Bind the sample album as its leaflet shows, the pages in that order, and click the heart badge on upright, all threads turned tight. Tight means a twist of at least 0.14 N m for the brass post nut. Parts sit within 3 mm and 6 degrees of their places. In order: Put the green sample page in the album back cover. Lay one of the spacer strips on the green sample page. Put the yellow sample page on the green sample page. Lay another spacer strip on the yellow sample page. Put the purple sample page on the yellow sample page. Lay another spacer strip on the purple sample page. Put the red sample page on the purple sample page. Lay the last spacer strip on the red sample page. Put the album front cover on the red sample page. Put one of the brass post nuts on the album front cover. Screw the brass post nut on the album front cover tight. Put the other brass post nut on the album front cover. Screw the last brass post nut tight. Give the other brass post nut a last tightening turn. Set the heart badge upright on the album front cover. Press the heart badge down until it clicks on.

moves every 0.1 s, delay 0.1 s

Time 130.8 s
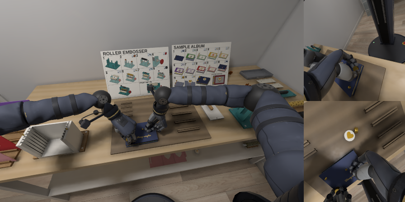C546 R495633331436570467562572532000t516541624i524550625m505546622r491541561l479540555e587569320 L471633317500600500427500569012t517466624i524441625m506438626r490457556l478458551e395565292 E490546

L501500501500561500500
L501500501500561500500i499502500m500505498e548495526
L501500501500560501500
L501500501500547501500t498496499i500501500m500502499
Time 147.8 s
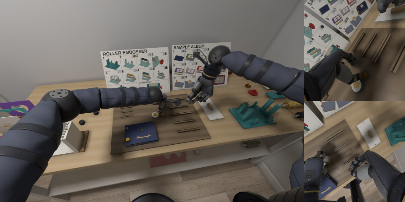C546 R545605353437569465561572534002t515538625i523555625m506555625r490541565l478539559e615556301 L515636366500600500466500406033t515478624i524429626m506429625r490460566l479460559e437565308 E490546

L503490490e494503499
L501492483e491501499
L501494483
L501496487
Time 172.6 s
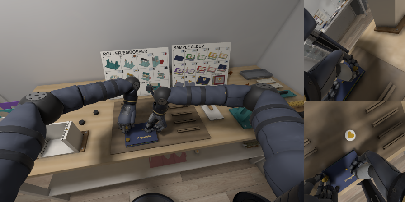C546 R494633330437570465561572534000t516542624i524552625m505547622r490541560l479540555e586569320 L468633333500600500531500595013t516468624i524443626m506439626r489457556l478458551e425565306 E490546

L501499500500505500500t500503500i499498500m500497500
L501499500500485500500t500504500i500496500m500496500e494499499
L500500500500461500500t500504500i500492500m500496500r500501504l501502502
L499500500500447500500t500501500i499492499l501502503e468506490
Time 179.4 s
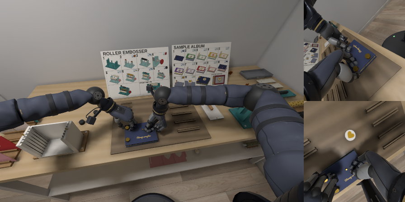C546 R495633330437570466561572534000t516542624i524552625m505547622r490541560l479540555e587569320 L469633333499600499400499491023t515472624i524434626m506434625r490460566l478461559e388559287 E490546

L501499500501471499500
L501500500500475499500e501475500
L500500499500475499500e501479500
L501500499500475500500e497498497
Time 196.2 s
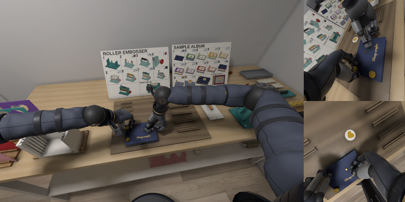C546 R495633330437570465561572534000t516543624i524552625m505547622r490541560l479540555e587569320 L469633332500600500452500412018t515469625i524437626m506436626r490460566l478461559e384570281 E490546

L501500502500444500500t500495500i500506500m500501500
L501500501500446500500t500499500i500505500m500500499
L501500501501466501500i500506500
L500500500500489501500t500495498i499501499m500504498
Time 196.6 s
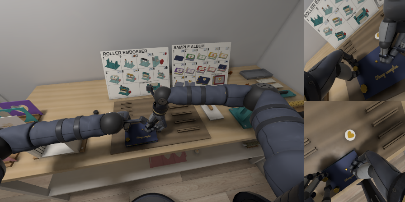C546 R494633330437569465561572534000t516543624i524552625m505546622r490541560l479540555e586569320 L469633333501600501519500402014t515468625i524442626m507436626r490460566l478461559e395582287 E490546

L500501500500502501500t501489497i499502499m500506499r500500498l501500498
L499501500500508501500t501491498i499501499r500500497
L499500500499526501500l501500497e481486490
L499501499499546500500t500492498i499503499m499505498r500500497
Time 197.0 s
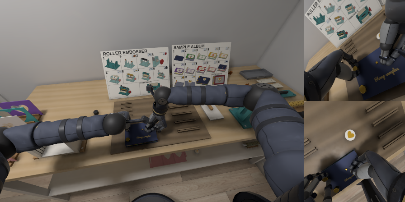C546 R494633330437569465561572534000t516543624i524552625m505546622r490541560l479540555e586569320 L469633333500600500503500400012t516466625i524442626m507437626r490460563l479461557e392579286 E490546

L499500499500552500500t499491497r500500497l500500498e468475479
L499500499500549500500t498490497i499504499m500505498l500500498
L499500500500545499500t496492497r500500497l500500498
L499500501500540499500t495493498m500506498l500499498
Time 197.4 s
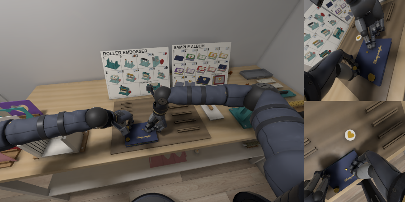C546 R494633330437570465561572534000t516543624i524552625m505546622r490541560l479540555e587569320 L469633332499600500436499423009t518464624i523443625m506437626r491460560l479460554e383569280 E490546

L498500501500535499500i500502499r500499497l500499498
L498500502500534499500
L498500503500535499500t493494498l500499498
L499500503500536500500r499499499e509500510
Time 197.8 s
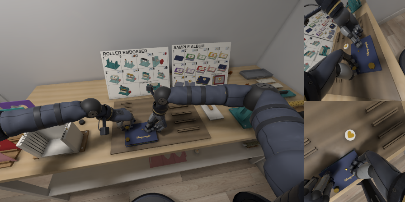C546 R494633330437570466561572534000t516543624i524552625m505546622r490541560l479540555e586569321 L469633332499600500407499464007t520463624i523444625m506438626r491459557l479459552e383565282 E490546

L499499503500536499500
L500499503500540499500
L500500503500548500500t493493497i500501500m500506497r500499499e527511522
L501500503500556500500
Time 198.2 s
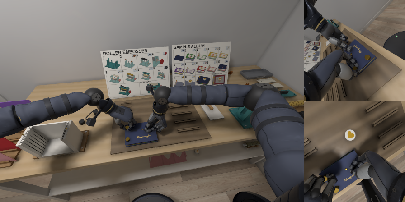C546 R495633330437570466561572534000t516543624i524552625m505547622r490541560l479540555e587569321 L468633332499600500403499523009t518465624i524444625m506438626r490458557l478459551e391568288 E490546

L502500503500560499500e545504531
L502499503499561499500i499501499r500499499
L502499502500561500500e552494529
L503499501500561500500
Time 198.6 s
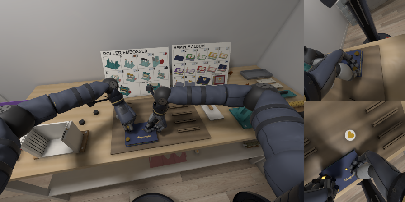C546 R495633330437570465561572534000t516543624i524552625m505547622r490541560l479540555e587569320 L468634333500600501455500589008t518465624i523445624m506438625r490457556l478459551e410569300 E490546

L504499501500561500500
L505498501499555501500t495495499m500503499e538491513
L505499500499537501500t498499500m500501500
L505499499500519500500t499501500i500499500m500498500
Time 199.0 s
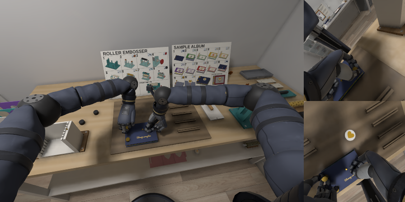C546 R495633330437570465561572534000t516543624i524552625m505546622r490541560l479540555e586569320 L468633333500600500527500596010t520466625i523444624m506439625r490457556l478459551e424566305 E490546

L503499499500509500500t498502500i500498500m500497500
L503499499500499500500t498503499i500497500m500496500
L502500500500478500500t498503499i500497500m500496500
L501501500500458499500m500499500e479506494
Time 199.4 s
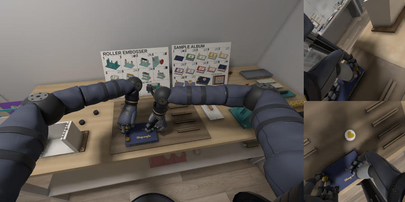C546 R494633330437570465561572534000t516543624i524552625m505546622r490541560l479540555e586569320 L469633333499600501520499598018t519470624i523439625m506435625r490457556l478459551e423567305 E490546

L499500500500449499500
L499500499500447499500i500499499
L500500499499447499500i500500499e458505481
L500500499500447499500t499501500i500497500r500502502l500501502
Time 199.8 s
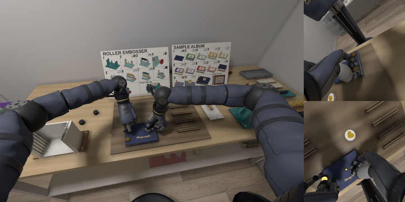C546 R495633330437570465561572534000t516543624i524552625m505546622r490541560l479540555e587569320 L469633333499600500447500585019t518471624i523439624m506435625r490457556l478459551e409569299 E490546

L500499500500447499500i500498501m500499500
L500499499500454499500t498501500i500497501r500501504l500501503e463499476
L500499499500474499500i500498501r500501503l501502503
L501500500500491499500t498501500r500501506l501501505
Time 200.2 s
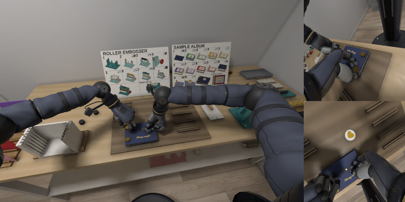C546 R495633330437570465561572534000t516543624i524552625m505547622r490541560l479540555e587569321 L469633333500600500408500539022t517472624i523436625m506434625r490459560l478460554e395569291 E490546

Li500499500
Lm501500500r500500504
L499500501501501500500t499496500i501504500m501504500r500500503l500500502
L499502501501504500500l500500502
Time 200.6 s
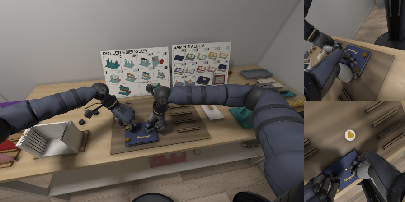C546 R494633330437570465561572534000t516543624i524552625m505546622r490541560l479540555e587569320 L469633333500600500407500537022t515472624i523435625m506435625r490460565l479461558e394569290 E490546

L500503501500506500500i500504500m500505500
L500502501500506500500t500500501i500505500m500505500
L500502501500505500500t500502500m500505500
L499502500500505500500t500501500i500505500m499500500
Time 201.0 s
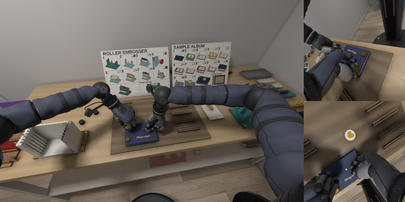C546 R494633330437570465561572534000t516543624i524552625m505546622r490541560l479540555e586569320 L469633333501600500411500545016t515471625i524441625m507440626r490460566l479461560e396570292 E490546

L499502500500506500500i500505500m500499500
L499502501500511501500i500505500
L499502501500515501500t500491498i499504498m500505498r500500499l500500499
L498502501500517501500t502480494i498508496m499510496r500500497l500500497e513497509
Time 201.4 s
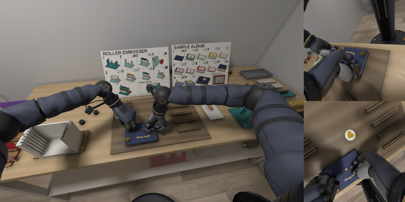C546 R494633330437570466561572534000t516543624i524552625m505546622r490541560l479540555e586569320 L469633333500600500418500558014t515471624i525444626m507440625r490460566l479461560e399570294 E490546

L498502501500518500500t503471489i496513494m499514494l501500497
L499502501500518500500t503472489i497514494m499513494r500500497
L499502501500517501500t502473489m499514493r500500497l501499498
L499502501500517501500t500473489i497515493r500500497l501499498
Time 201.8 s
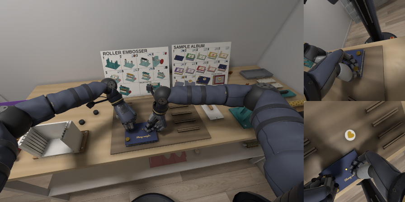C546 R494633330437570465561572534000t516543624i524552625m505546622r490541560l479540555e586569320 L469633333501600500435500576009t518467624i525444625m505442625r490460562l479461556e405570298 E490546

L500501500500517500500i496514494r500500497l500500498
L500501500500518500500r500500497l500500498
L500501501500518501500e515495507
L500501501501517501500t497474489r500499498l500499498
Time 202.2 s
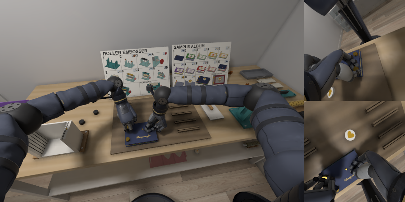C546 R495633330437570465561572534000t516543624i524552625m505546622r490541560l479540555e587569320 L469633333501600500457500590009t519467624i524444625m504443625r491460559l479460553e411569301 E490546

L500501501501517500500
L499501501500518500500t495474490i497514495r499499498l500499498
L500501501500518501500
L500501501500517501500t494475490i497515494r499499499l500499499
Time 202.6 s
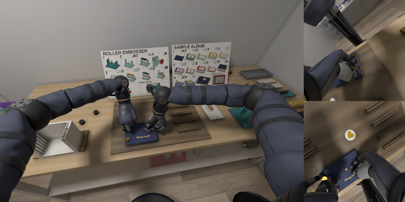C546 R494633330437570465561572534000t516543624i524552625m505546622r490541560l479540555e587569320 L469633333500600500481500598009t519467624i523444625m504443625r490459557l478459551e417569303 E490546

L500502501500517500500t493475489i498514494r500498499
L500502501501518500500i497515493
L500502501501518500500e512494505
L500502501500518501500
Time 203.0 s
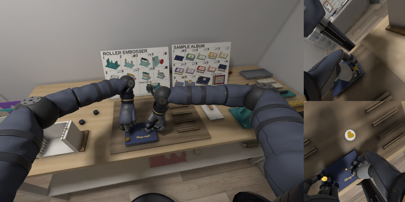C546 R495633330437570465561572534000t516543624i524552625m505546622r490541560l479540555e587569320 L469633334501600500506500600009t519467624i524443625m504443625r490457556l478458551e421568305 E490546

L500502501500515501500t492475489
L500502501500509500500
Lt491475489
hold
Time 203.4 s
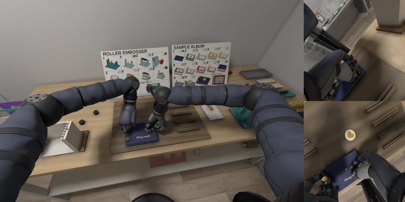C546 R494633330437570465561572534000t516543624i524552625m505546622r490541560l479540555e586569320 L469634334500600499520500598009t519467624i523443625m504443624r490457556l478458551e424567306 E490546

Lt490475489
Lt492478491i498513495m501511495
L500501501501500500500t496491497i499506498m501505498
L500500501501499500500t501500500i500499500m500499500
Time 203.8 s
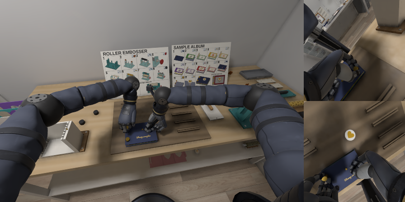C546 R494633330437570465561572534000t516543624i524552625m505546622r490541560l479540555e586569320 L469634334500600500520500598010t518468624i524443625m504443625r490457556l478458551e424567305 E490546

L500500501501498500500t501502500i500498500m500498500
L500499501500497500500t500503500i500497500m499497500
L500494500t500504500i499496500m499497500
L500488500500501500500t498509500i500488500m500489500r500500503l500502502
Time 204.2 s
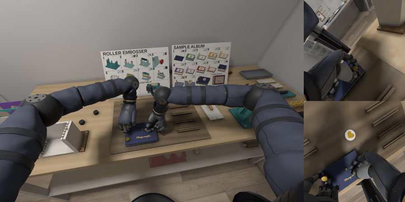C546 R494633330437570465561572534000t516543624i524552625m505546622r490541560l479540555e586569320 L469633334500600500517500599017t519471624i523439625m504439625r490457556l478458551e423567305 E490546

L500486500501503500500t497506500m502490500r500501504l501503503
L500489500i500493500r500502507l500501504
L500494500500501500500t498501500m502498500l500501503
Lr500500503l500500502
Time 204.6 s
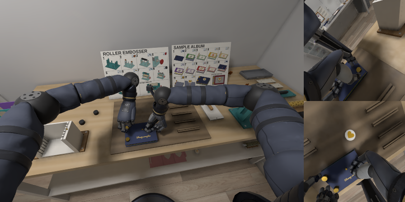C546 R494633330437570465561572534000t516543624i524552625m505546622r490541560l479540555e586569320 L469628334500600501520499598033t516477624i523429626m506429625r490459563l478460555e422564305 E490546

L500499501r500500502l500500502
Lr500500502l501500502
Lt499500500
Lr500500502l500500502
L500501499500497500500l500500502
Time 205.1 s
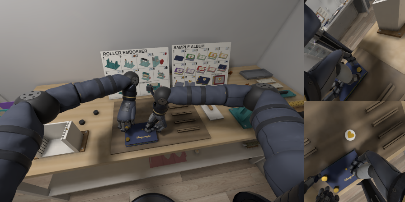C546 R494633330437570465561572534000t516543624i524552625m505546622r490541560l479540555e586569320 L469628334501600501520499598033t515478624i523429626m506430625r490459565l479461558e423564305 E490546

L500501495500487500500
L501501490499476500500e480502493
L502501485499466500500e472504490
Rm500506503 L502501483500459500500e463505485
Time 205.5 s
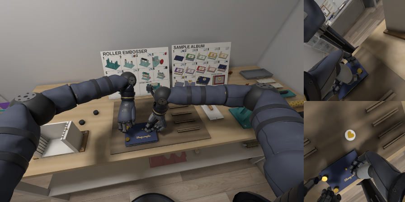C546 R494633330437570465561572534000t516543624i524552625m505546622r490541560l479540555e586569320 L469628331500600501496499600033t515478624i523429626m506430625r490459566l479461559e415565303 E490546

L502501482500456500500e458506480
L503501482499455499500e456503476
L503501482499455499500
L502501483500457499500
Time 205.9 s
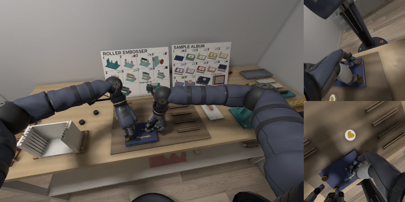C546 R494633330437570465561572534000t516543624i524552625m505546622r490541560l479540555e587569320 L470628323499600500436499577033t515478624i523429626m506430625r490459566l479461559e398566294 E490546

L502503485500464499500
L502507488500474499500i500501500
L501511494500486500500t501491499i500505499m500504499r500500498l500500499e491502491
L500512499t500499500i500501500m501500500r500501500l501500500e497501497
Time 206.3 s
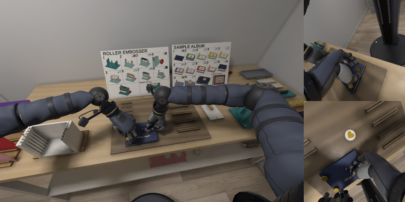C546 R495633330437570465561572534000t516543624i524552625m505547622r490541560l479540555e587569320 L471630317500600500408500540033t515477624i523429626m506430625r490459566l479461559e388567286 E490546

L500508500t501490498i500506499m500505499r500500499l500500499
L500504500t500501501i501500501m500500501r500500501l500500501
Lt500496500i500502500m500502500r500500499l501500500
Lt499504501i500498500m500499501r500500501l500500501
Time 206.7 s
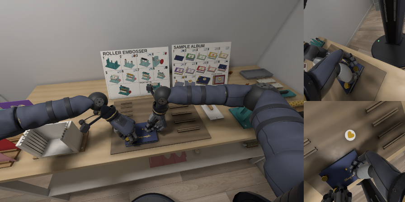C546 R494633330437570465561572534000t516543624i524552625m505546622r490541560l479540555e587569320 L471633317499600500408499538023t516471624i524433625m506433625r490460566l478461559e388568286 E490546

hold
Li500499500
Lt500496500i500504500m500505500
L501502500500502499500
L501503500499504499500i500504500m500506500
L500502501499505500500t500496500i500504500m500505500
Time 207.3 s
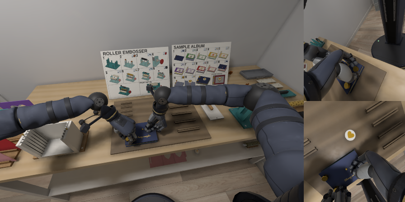C546 R494633330437570465561572534000t516543624i524552625m505546622r490541560l479540555e587569320 L471633317500600500409500540019t515470624i523436625m506437625r490460566l478461560e389569286 E490546

L500501501500505500500t500501500i500504500m500505500
L499501501500505500500i500505500m500505500
L499502501500506500500i500505500m500500499
L499502501500511500500i500505500
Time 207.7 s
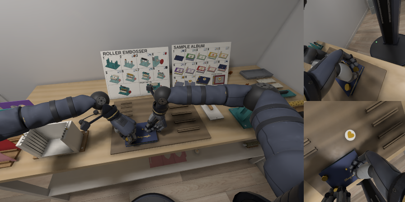C546 R494633330437570466561572534000t516543624i524552625m505546622r490541560l479540555e586569320 L472633317501600499412501547016t515471624i524441625m506440626r490460566l478461560e390569287 E490546

L499502501500515501500i500505500m500499500
L499502501500517501500t500495499i500502499m500502500
L498502501500517501500t501484495i499506497m499507497r500500498l501500498
L498502501500518500500t502474491i498511495m499512495r500500497e512499509
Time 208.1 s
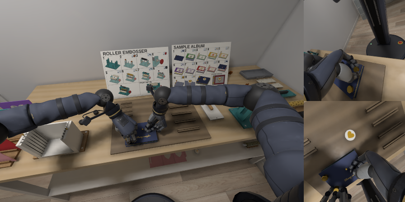C546 R494633330437570466561572534000t516543624i524552625m505546622r490541560l479540555e586569320 L472633317501600499424501565014t516471624i524443626m506440625r490460566l478461560e395570291 E490546

L499501501500518500500t502471489i497514494m499513494l501500497
L500501501501517500500m500513494r500500497
L500501501501517500500m500514493r500500497l501500497
L500501501500518500500t499475489i497513494r500500497
